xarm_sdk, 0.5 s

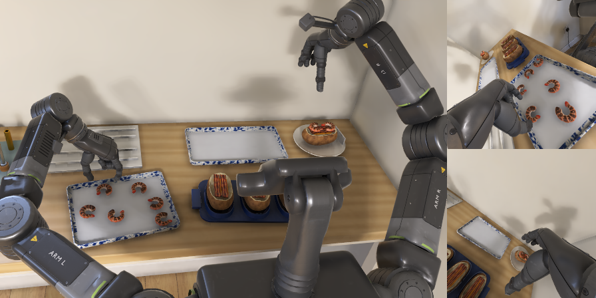R 561 -201 1226, 0 0 -100, 100 0 0, 96, tips 15 -12 123, 21 106 124, 4 106 125, -13 107 122, -28 104 102. L 560 307 925, -1 0 -100, 8 100 -1, 33, tips 15 -14 124, 15 -80 125, 7 -43 74, -10 -40 67, -21 -39 60. Base. Camera -295 252 1732, 74 -22 -63, -20 -97 11
right.set_servo_cartesian([560.7, -200.5, 1226.5, -179.8, 0.1, 90.0])
right.set_gripper_position(850)
right.move_thumb(14.9, -12.0, 123.1)
right.move_index(21.1, 105.7, 124.2)
right.move_middle(3.9, 106.3, 125.3)
right.move_ring(-12.5, 106.7, 121.6)
right.move_little(-28.1, 104.4, 102.2)
left.set_servo_cartesian([559.8, 306.8, 925.3, -179.7, -0.4, 175.4])
left.set_gripper_position(290)
left.move_thumb(14.8, -14.0, 124.4)
left.move_index(14.9, -80.2, 125.4)
left.move_middle(6.6, -43.5, 74.3)
left.move_ring(-10.0, -40.1, 66.6)
left.move_little(-20.9, -38.9, 59.7)
base.move(0.0, 0.0, 0.0)

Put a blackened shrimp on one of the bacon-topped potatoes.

right.set_servo_cartesian([560.3, -200.9, 1226.8, -179.9, 0.0, 90.0])
left.set_servo_cartesian([561.8, 309.1, 915.7, -180.0, -0.2, 175.4])
left.set_gripper_position(291)
left.move_thumb(14.9, -14.4, 124.4)
left.move_index(14.6, -80.1, 125.4)
left.move_middle(6.6, -43.4, 74.2)
left.move_ring(-10.0, -40.2, 66.8)
left.move_little(-21.4, -38.9, 59.8)
base.move(0.1, 0.0, 0.0)
